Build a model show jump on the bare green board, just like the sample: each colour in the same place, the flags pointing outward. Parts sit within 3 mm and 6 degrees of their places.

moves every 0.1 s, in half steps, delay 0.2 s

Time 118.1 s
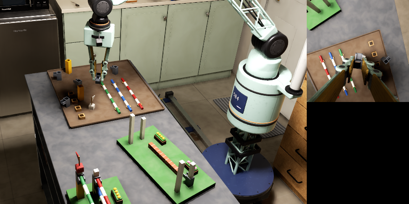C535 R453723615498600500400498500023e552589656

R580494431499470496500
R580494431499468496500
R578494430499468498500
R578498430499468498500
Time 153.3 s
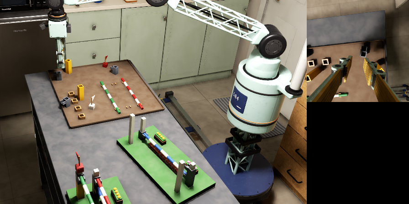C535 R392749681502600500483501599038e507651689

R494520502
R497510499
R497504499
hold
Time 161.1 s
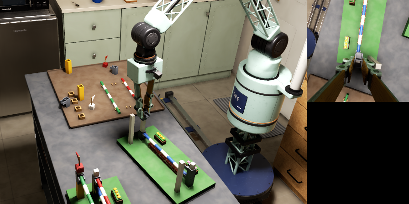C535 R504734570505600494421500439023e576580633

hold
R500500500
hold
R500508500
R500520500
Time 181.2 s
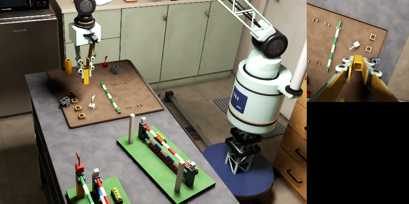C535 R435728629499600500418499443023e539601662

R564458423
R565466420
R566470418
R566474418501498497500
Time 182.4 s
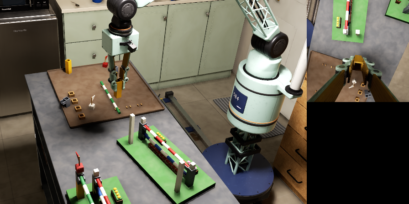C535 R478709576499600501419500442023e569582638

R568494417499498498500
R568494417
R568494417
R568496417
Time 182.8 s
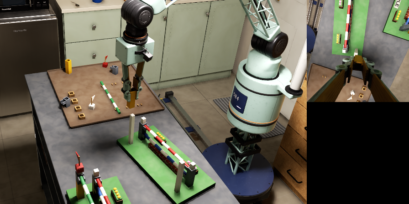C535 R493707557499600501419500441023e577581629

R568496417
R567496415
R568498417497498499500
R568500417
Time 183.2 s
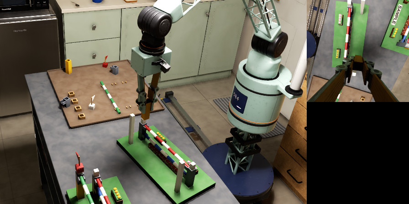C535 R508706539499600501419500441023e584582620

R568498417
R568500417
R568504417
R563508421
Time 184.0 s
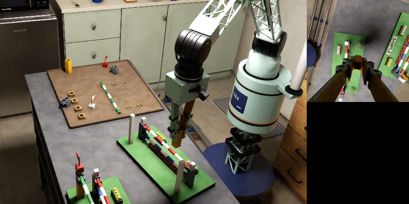C535 R536707503499600501420500440023e597590599

R515526483
R506526493
R502520499
hold
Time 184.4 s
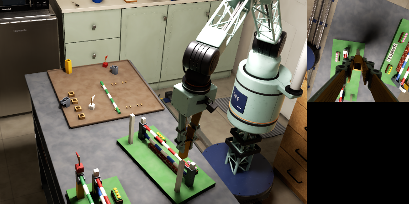C535 R542713497500600501420500439023e600594594

hold
hold
hold
R500502500
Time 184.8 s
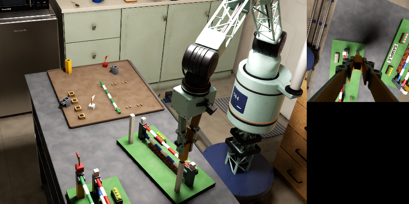C535 R542715497500600500420500439023e599594594

R500506500
R500510500
R501510502
R501510502
R500510500
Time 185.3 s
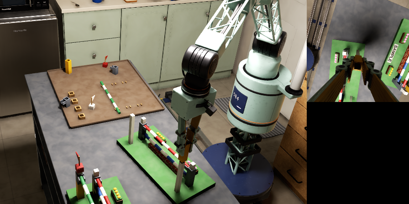C535 R542716497500600500420500439023e599594593

R499510498
R499508498
R500508500
R500508500
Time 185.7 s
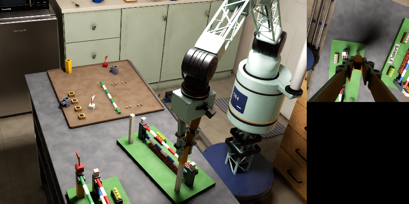C535 R542718497500600500420500439023e599595593

R500508500
R500506500
hold
hold
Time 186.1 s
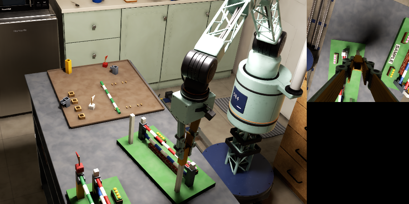C535 R542720497500600500420500439023e599595593

R500516500
R500534500
R500556500
R500568500
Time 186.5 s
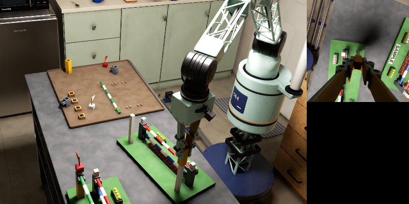C535 R542721497500600500420500439023e598596592

R500580500
R500582500
R500580500
R500570500
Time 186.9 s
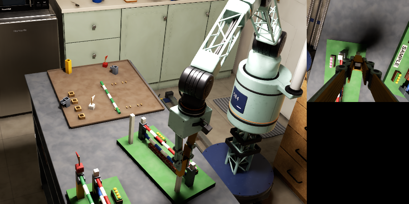C535 R542738497500600501420501439023e595603587

R501558502
R500546500
R500530500
R500518500500500500515
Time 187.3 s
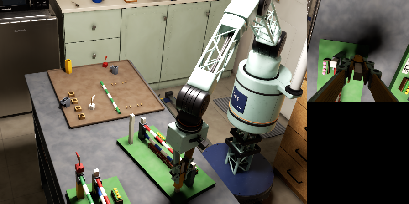C535 R542753497500600500420500439023e593609584

R500508500500500500507
hold
hold
hold
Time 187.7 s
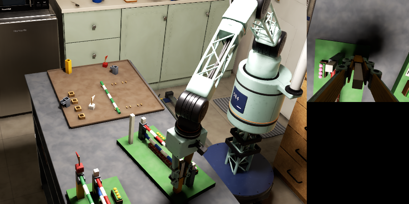C535 R541757497500600500420500439028e593610583

hold
R500484500
R500464500
R501442502
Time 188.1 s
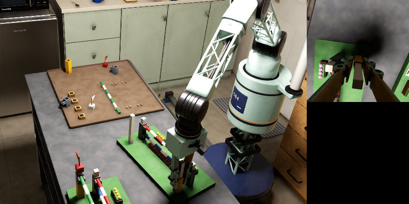C535 R542757497500600500420500439030e593610583

R500428500
R500414500
R500410500
R500418500
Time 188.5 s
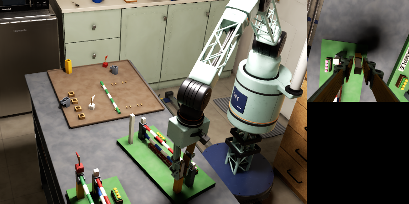C535 R542743497500600500420499439030e595604587

R500428500
R496440506
R488450518502500499508
R472462537
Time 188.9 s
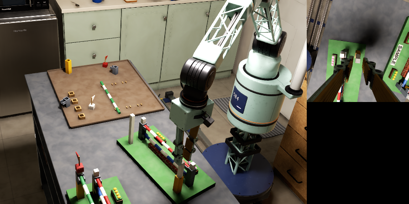C535 R541725497499600500420499439030e598597591

R458468556
R448478575502498499500
R441488584502496499500
R438494587502496499500
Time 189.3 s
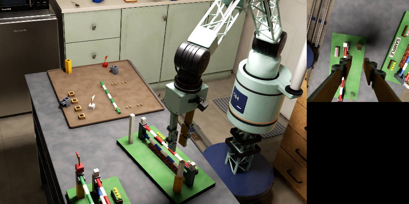C535 R535717507499600500421499439038e597592598

R438498587502496499500
R438502587502496499500
R439504589502496499500
R438506587503494501500
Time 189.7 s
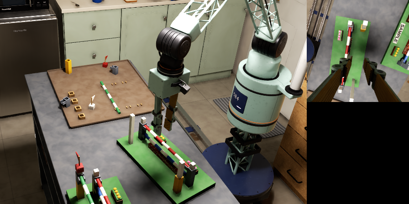C535 R519716529500600499423500436038e589585612

R440506587
R438508587503496501500
R438512587503494501500
R438512587
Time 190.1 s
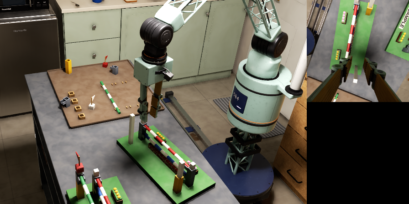C535 R508717546500600499425500434038e584582620

R440512587503496501500
R438512587503494501500
R440514587
R440516587501496502500
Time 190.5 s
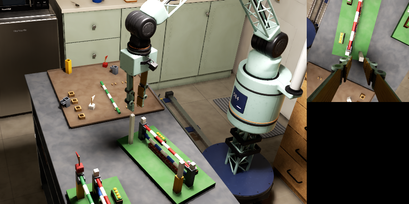C535 R494720565501600499428500431038e577581630

R440516587501494502500
R438514587
R437516585503496503500
R437518585503494503500
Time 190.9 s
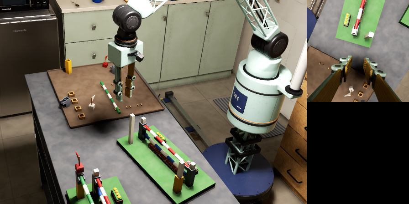C535 R479724587501600499431500428038e567582642

R440518587
R440516587503496501500
R440516587503494501500
R439518585
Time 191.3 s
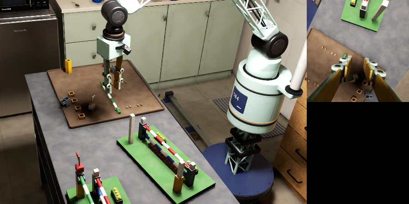C535 R467727604501600499433500426038e561585648

R440518587501496504500
R438516587501494504500
R437516585
R439518585501496502500
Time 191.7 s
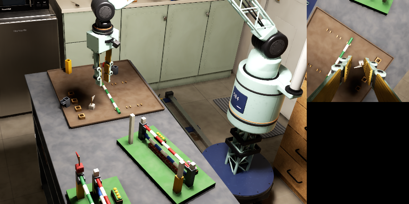C535 R454731623501600499436500423039e552589657

R440518587501494502500
R440518587
R437518585501496504500
R440516587501494504500
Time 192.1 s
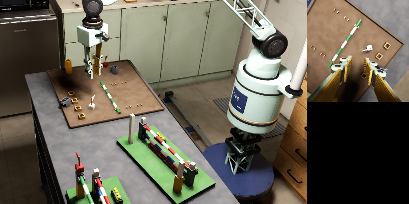C535 R440735643501600499439500421038e542595667

R440516587
R439518585503496503500
R437518585503494503500
R437520585
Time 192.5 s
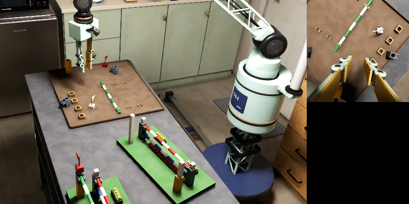C535 R427738662501600499442500419038e534604678

R438518587501496504500
R439518585501496504500
R442518581
R447518573501498504500
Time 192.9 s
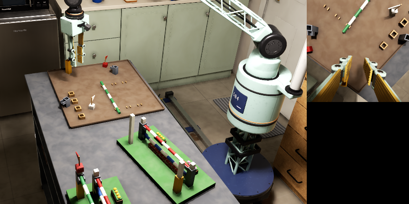C535 R414742681501600500445500416038e524615688

R454514564
R463510552
R471510540
R481506527
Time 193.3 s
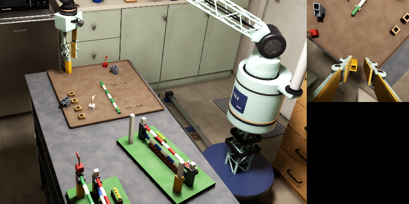C535 R403745697501600499446500416038e516628697

R487504516501500502500
R492502507
hold
hold
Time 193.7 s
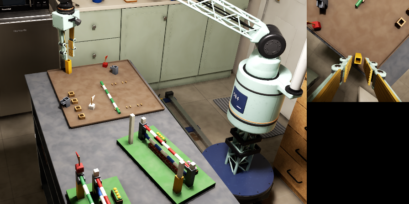C535 R399746702501600499446500416038e513635701

R499510498
R499524496
R499538496
R499546498
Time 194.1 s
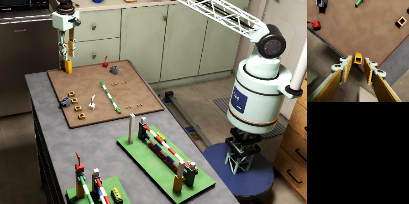C535 R398748702500600500446500416038e513635701

R500544500
R500536500501498502500
R500526500
R502520499
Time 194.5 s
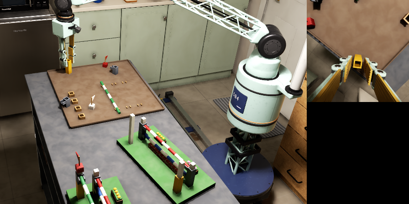C535 R398757702501600500446500416038e511639700

R500512500
hold
hold
R500500500500500500476
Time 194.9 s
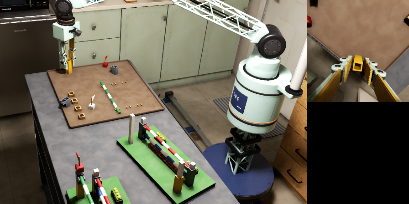C535 R398761702500600500447500415038e511640700

hold
hold
hold
hold
hold
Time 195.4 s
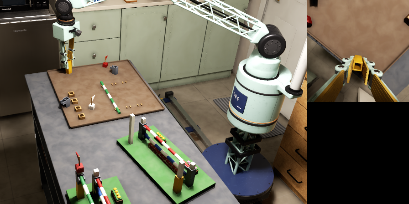C535 R398761702500600500447500415023e511640700

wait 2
R500484500
R500468500
R502462499
R502470495
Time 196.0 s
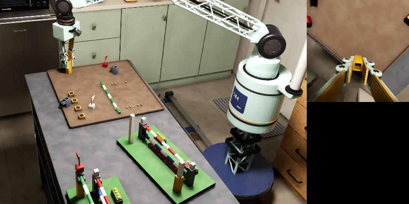C535 R398760702500600500447500415023e511640700

R509474486
R520474470
R534470450501502497500
R543466435501504497500
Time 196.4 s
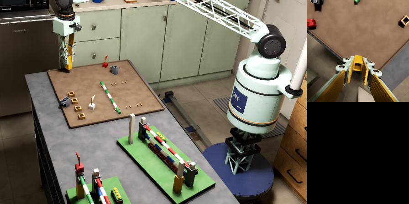C535 R400752700500600500447500415023e514633699

R552464425501504497500
R555464418499506498500
R556464415499506498500
R556464415499506498500
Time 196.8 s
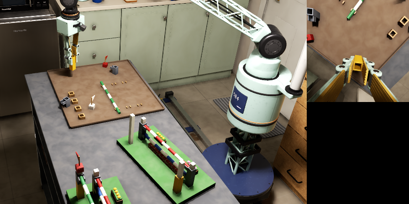C535 R410745685499600501444500417023e523618689

R559466416499508496500
R559468416499508496500
R558470414499506496500
R556468415499506496500
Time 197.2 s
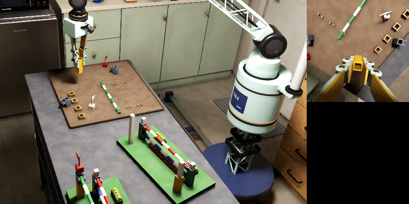C535 R421738668498600501440500420023e530608681

R556468415499506496500
R558470414499506496500
R558470414499508496500
R558470414499508496500
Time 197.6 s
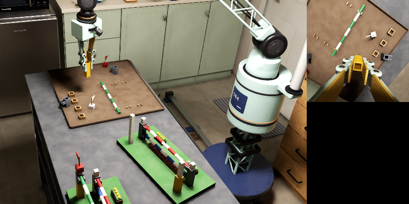C535 R435731647499600501436500423023e542595669

R556472415499506496500
R556472415499506496500
R558472412499508496500
R558472412499508496500
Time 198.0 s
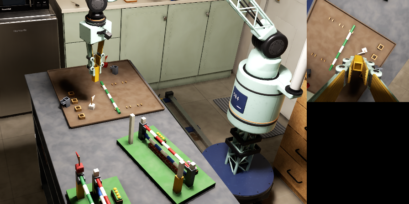C535 R447725630499600501432500427023e549590662

R558472414499506498500
R558474414497506499500
R558474412497506499500
R558474412499506496500
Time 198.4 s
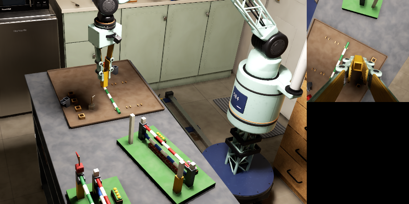C535 R461718609499600501428500431023e561583651

R560476413499506496500
R558478414499508498500
R558480414497508499500
R558482412497506499500
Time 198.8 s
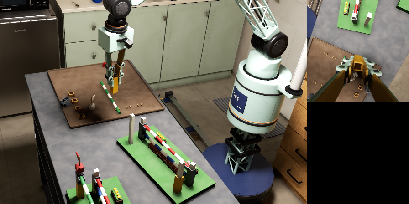C535 R472713591499600501425500434023e567581644

R555486418499504496500
R550490426499504496500
R540500439
R534506450497502499500
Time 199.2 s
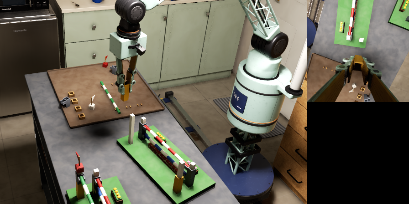C535 R485709573499600501421500438023e574580635

R521518466
R510524483
R504524494
R502518499
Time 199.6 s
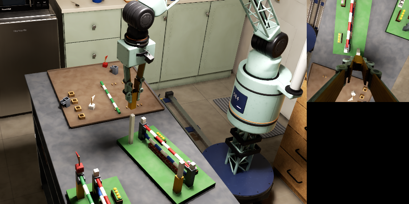C535 R493711561500600501420501440023e577582629

R500510500
hold
hold
hold
